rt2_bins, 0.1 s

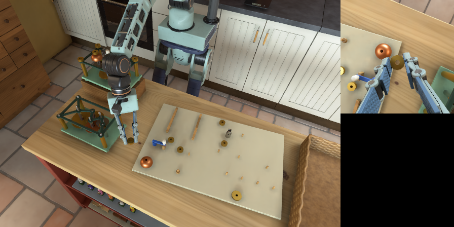R 745 111 970, 29 22 -93, 62 -78 0, 26. Base. Camera 1120 446 1703, -58 -26 -77, -43 90 1

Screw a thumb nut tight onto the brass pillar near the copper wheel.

0 130 108 133 128 128 128 255 128 128 128
